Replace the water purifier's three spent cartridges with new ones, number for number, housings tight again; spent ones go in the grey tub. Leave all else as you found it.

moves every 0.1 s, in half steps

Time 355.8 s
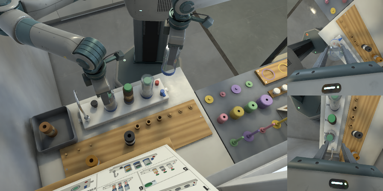C564 R466688338499600499537499407055e393628380 L531669371499600499485499401057e613586388

R614540588 L617504547
R603552579 L595502540
R575564560 L561502526
R546568538
R521552519
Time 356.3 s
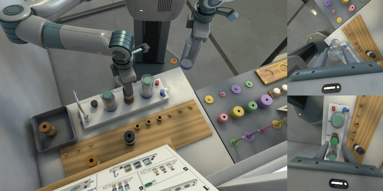C564 R484699352499600499537500407055e402631373 L548670378499600500485500401057e630589396

hold
hold
hold
hold
hold
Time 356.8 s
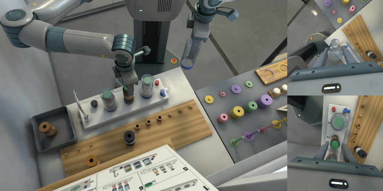C564 R485702353500600500537500407055e403633373 L548670378500600500485500401057e630589397

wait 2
R499498502 L499498502
R496500502
hold
L499498502
R499498502
hold
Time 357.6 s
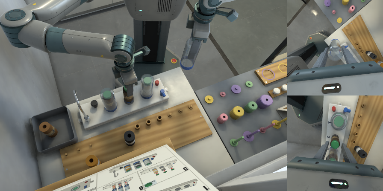C564 R485703353500600500537500407055e402633373 L548670378500600500485500401057e630589396

hold
R502498504
R504498505500500500470
hold
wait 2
R500494503
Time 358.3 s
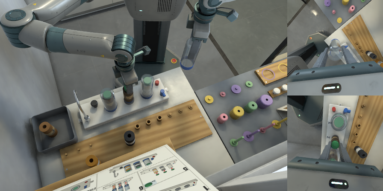C564 R485703353500600500537500407033e403633373 L548670378500600500485500401057e630589396

R502474497
R508452486
R524446455
R541458423
R552494399e579500460
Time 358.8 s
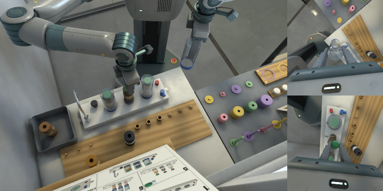C564 R488696348500600500537500407033e407630371 L548670378500600500485500401057e630589396

R558530388e585520455
R556566391e582540455
R552590396e578560457
R550606402e579570460
R547612405e581570464
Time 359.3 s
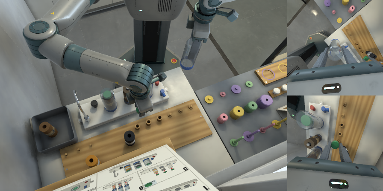C564 R499707327500600502537502407033e423637363 L548670378500600500485500401057e630589396

R546616407
R544616413
R536616427
R526612447
R514592468
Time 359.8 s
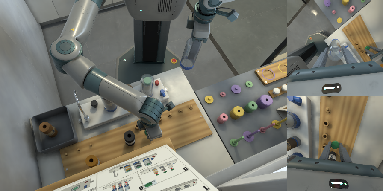C564 R508729311500600501537501407033e438651358 L548670378500600500485500401057e630589397

R507566485
R502536497
hold
hold
hold
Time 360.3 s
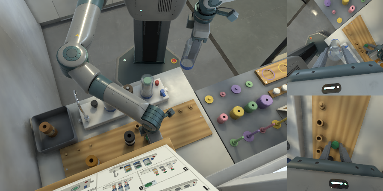C564 R509738309500600500537500407033e440657357 L548670378500600500485500401057e630589397

hold
R499498502500500500519
hold
hold
hold
R498494503
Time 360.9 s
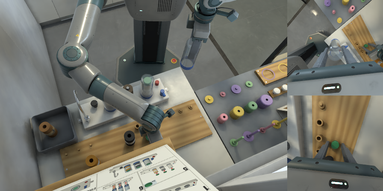C564 R509738309500600500537500407052e440657357 L548670378500600500485500401057e630589396

R498468506
R493438512500500500503e488462503
R485406529e470444507
R475388549500500500503e453430512
R465382569e438426518
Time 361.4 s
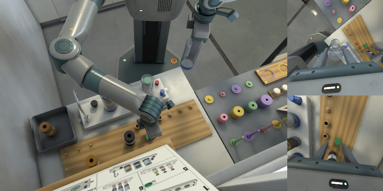C564 R506724313500600500537500407058e436649358 L548670378500600500485500401057e630589396

R459380580500500500503
R456384587
R453386590
R450396598
R447408605
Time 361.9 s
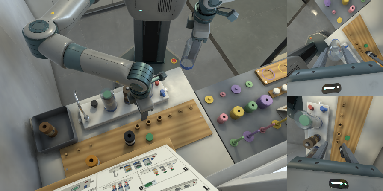C564 R498703330500600499537499407061e421635364 L548670378500600500485500401057e630589396

R441432616
R438462624503500500503e415474545
R442510615
R451552596
R467578566
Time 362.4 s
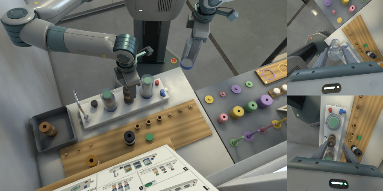C564 R487701350500600499537499407064e405631372 L548670378500600500485500401057e630589396

R483582535
R493558515
hold
hold
hold
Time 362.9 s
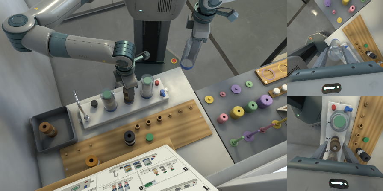C564 R485710353500600500537500407064e402637372 L548670378500600500485500401057e630589396

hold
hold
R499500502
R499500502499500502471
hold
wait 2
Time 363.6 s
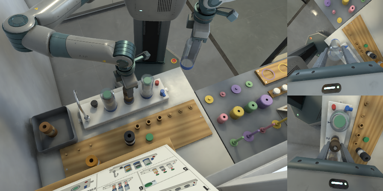C564 R485710353500600500537500407043e403637372 L548670378500600500485500401057e630589396

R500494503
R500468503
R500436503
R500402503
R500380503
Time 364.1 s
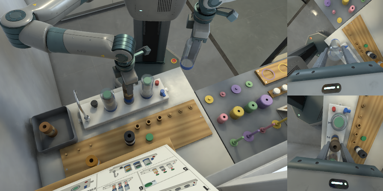C564 R485701353500600499537500407044e403633373 L548670378500600500485500401057e630589396

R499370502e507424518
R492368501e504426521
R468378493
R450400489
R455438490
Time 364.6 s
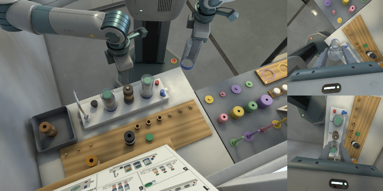C564 R481678352500600499537500407035e401621377 L548670378500600500485500401057e630589396

hold
hold
hold
R500498503500500500517
R500498503
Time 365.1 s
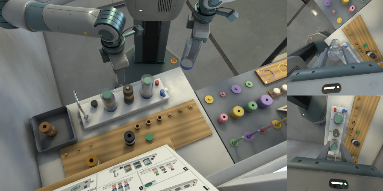C564 R479675351500600500537500407053e399619379 L548670378500600500485500401057e630589396

hold
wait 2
R503492502
R509480504500500500507
R515500507
R524546508500500500504
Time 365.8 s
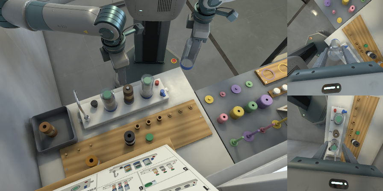C564 R479674351500600500537500407059e400619379 L548670378500600500485500401057e630589396

R527594508
R528622506
R524632505
R518632506500500500500
R512622507
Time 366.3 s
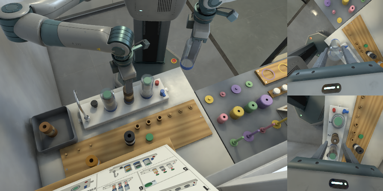C564 R484696352500600500537500407063e402630374 L548670378500600500485500401057e630589396

R505602506e504556485
R502572504
R500540503
R500516503
hold
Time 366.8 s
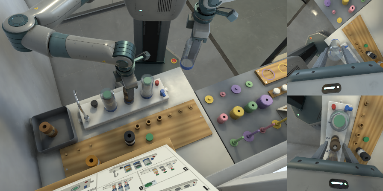C564 R485710353500600500537500407063e403637372 L548670378500600500485500401057e630589396

hold
hold
hold
R499500502500500500472
hold
hold
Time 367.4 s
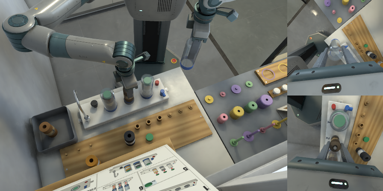C564 R485710353500600500537500407043e402637372 L548670378500600500485500401057e630589396

R499498502
R499494502
R499468502
R499436502
R500402503
R500380503
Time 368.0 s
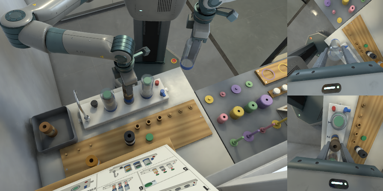C564 R485701353500600500537500407043e402634373 L548670378500600500485500401057e630589396

R499368502
R493366500e505428519
R469376494e485440529
R440392487e465454539
R404418477e441480548
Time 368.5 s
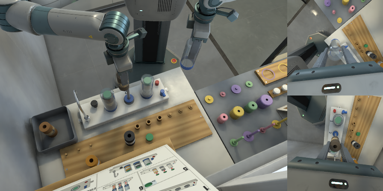C564 R480677351500600500537500407043e401621377 L548670378500600500485500401057e630589396

R379440470e426500554
R364458467e423508557
R360466466
R358468464
R358472464499500502500
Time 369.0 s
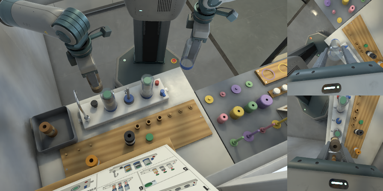C564 R453669344501600500537500407043e386622389 L548670378500600500485500401057e630589396

R357480463e443510555
R358490462e449500557
R360510463e454508550
R367530466e457524543
R382562470e459544534
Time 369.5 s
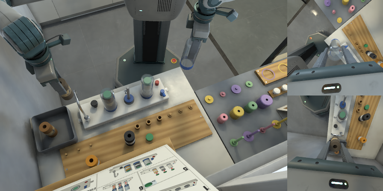C564 R426670336501600500537500407043e375624399 L548670378500600500485500401057e630589396

R397590474e463556525
R410610476e467562520
R417616480e471560518
R431604482e477550517
R444584487e483540512
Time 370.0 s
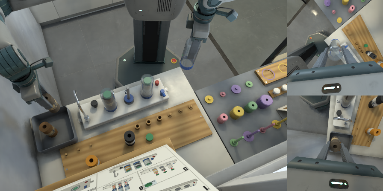C564 R409691331500600500537500407043e368635404 L548670378500600500485500401057e630589396

R465552493e491526506
Re497512500
hold
hold
hold
hold
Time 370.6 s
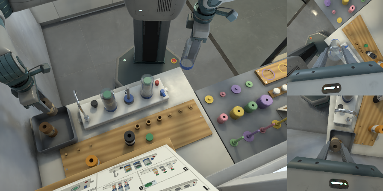C564 R405696330500600500537500407043e367638406 L548670378500600500485500401057e630589396

R503498502
R503502502
R503526502
R504556501
R503592502
R503614502
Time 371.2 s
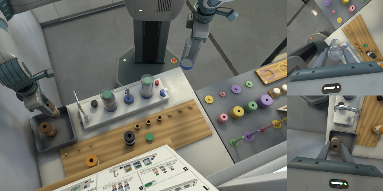C564 R406705330500600500537500407043e366641405 L548670378500600500485500401057e630589396

R503614502e497542498
R502600501498500499500
R502572501
R502550504498500499515
hold
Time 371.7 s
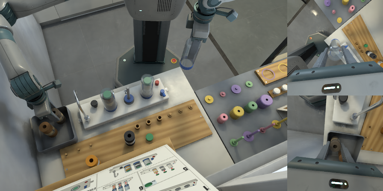C564 R406723330500600500537500407058e366648405 L548670378500600500485500401057e630589396

hold
R502502501
hold
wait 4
R503496502
R504494501
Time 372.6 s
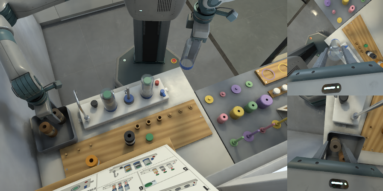C564 R406724330501600500537499407058e365649406 L548670378500600500485500401057e630589396

hold
hold
hold
hold
R503468502
R506438502
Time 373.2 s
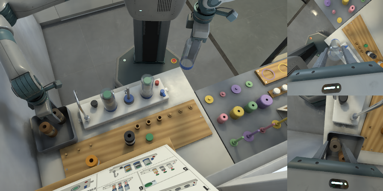C564 R406722330501600500537499407058e366648405 L548670378500600500485500401057e630589396

R520404497
R536386492502500501504e522452474
R562382485e537448455
R581388476502500501503e548446444
R596394473e557444438
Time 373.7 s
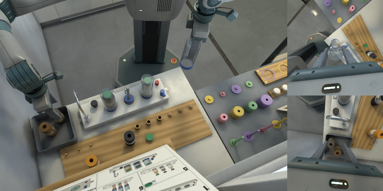C564 R416701327500600500537500407065e370640401 L548670378500600500485500401057e630589396

R603400471
R609406470
R614418469
R622442465
R630466461500500500503
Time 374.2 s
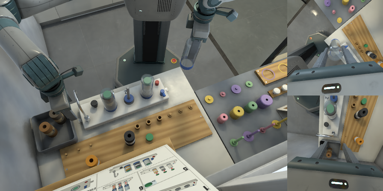C564 R437685321500600500537500407065e383630388 L548670378500600500485500401057e630589397

R634496459e593486425
R634518459e596492427
R628542462e592508432
R621560464
R616574468
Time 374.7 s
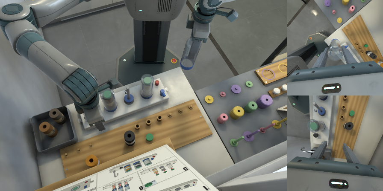C564 R462691313500600501537501407068e401629374 L548670378500600500485500401057e630589396

R613580468
R613582468
R607582469
R596572473e584538459
R577558478
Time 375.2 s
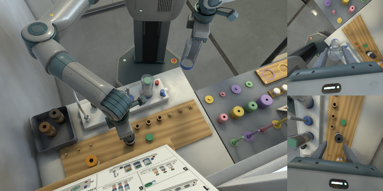C564 R483707307500600501537501407068e419638364 L548670378500600500485500401057e630589397

R548536487
hold
R508506499
hold
R500498503
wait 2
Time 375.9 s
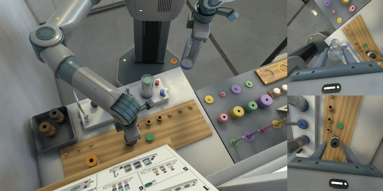C564 R488711305500600500537500407068e424640362 L548670378500600500485500401057e630589396

hold
R498498503
R496498502
hold
hold
R498498503
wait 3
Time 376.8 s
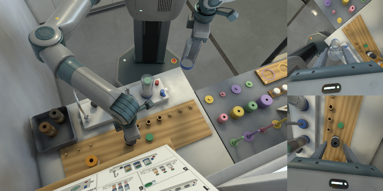C564 R488711305500600500537500407068e424640362 L548670378500600500485500401057e630589396

R497522500
R497544498
R496564499
R498564499
R499546502
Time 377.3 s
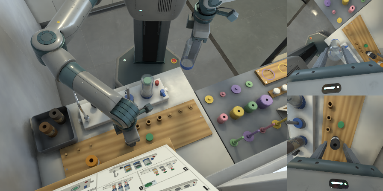C564 R487719305500600500537500407068e424645362 L548670378500600500485500401057e630589396

R500524503497500500500
hold
R499500502497500500466
hold
hold
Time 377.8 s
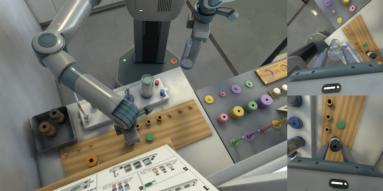C564 R487722305500600499537499407043e423646362 L548670378500600500485500401057e630589396

hold
hold
hold
R501468506
R500440513e500466503
R498406532e487446510
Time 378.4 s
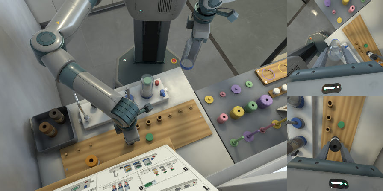C564 R487717306500600499537499407043e423645362 L548670378500600500485500401057e630589396

R497392556e474436518
R496386578e465434523
R495390592e458438528
R495396602503500500500e460440530
R494398606
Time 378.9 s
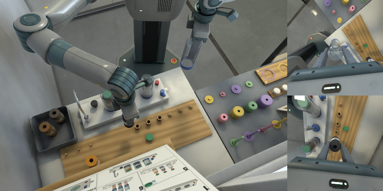C564 R487696321500600498537498407043e415632367 L548670378500600500485500401057e630589397

R494400609
R495404612
R496416618
R495432622
R495454615e468464531
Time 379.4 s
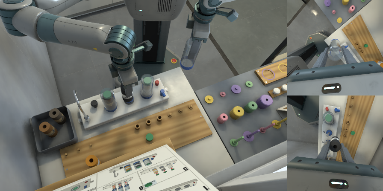C564 R485680343500600499537499407043e407621374 L548670378500600500485500401057e630589396

R496470598
R497484566
hold
hold
hold
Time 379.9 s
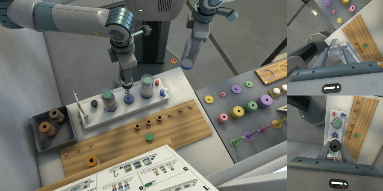C564 R485677353500600500537500407043e404617377 L548670378500600500485500401057e630589396

hold
hold
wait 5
R500514503
R500530503
R500540503
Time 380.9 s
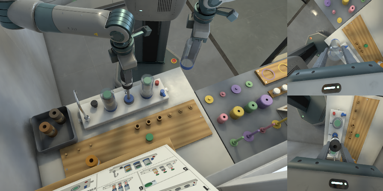C564 R485679353500600500537500407043e404618377 L548670378500600500485500401057e630589396

R502540501
R502536501
R500538503
R500550503
R499568502
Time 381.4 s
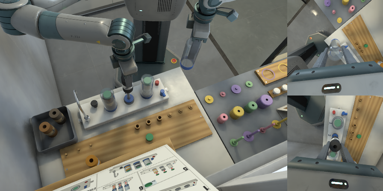C564 R485687353500600500537500407043e403623375 L548670378500600500485500401057e630589396

R500588503
R499598502
R500594503
R500580503e501544488
R500558503
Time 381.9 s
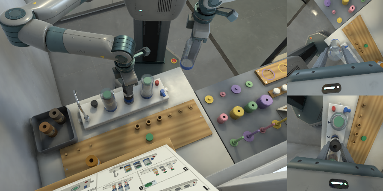C564 R485705353500600500537500407043e403633373 L548670378500600500485500401057e630589396

R500540503
hold
R500510503
R499502502
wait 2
R499502502500500500517
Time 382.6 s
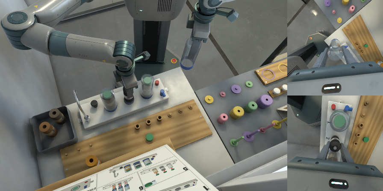C564 R485710353500600500537500407043e403635372 L548670378500600500485500401057e630589396

hold
hold
hold
hold
hold
R500482503
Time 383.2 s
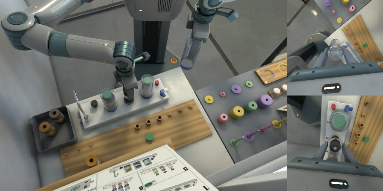C564 R485711353500600500537500407060e403635372 L548670378500600500485500401057e630589396

R500456503
R504428491
R515408474
R530414445500500500497
R546442417
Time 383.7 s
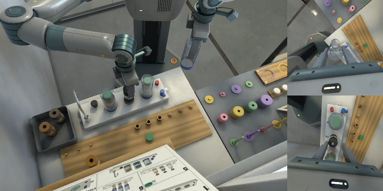C564 R487698349500600500537500407060e405629372 L548670378500600500485500401057e630589396

R555482399
R558520391e583516458
R555552396
R549578404
R545594411
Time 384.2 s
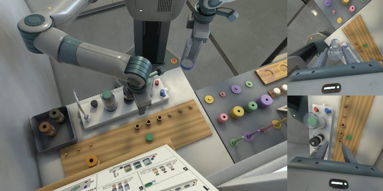C564 R498701329500600501537501407057e420632365 L548670378500600500485500401057e630589396

R545602416
R542606419
R542606419
R535602431497498500500e573564478
R527590445
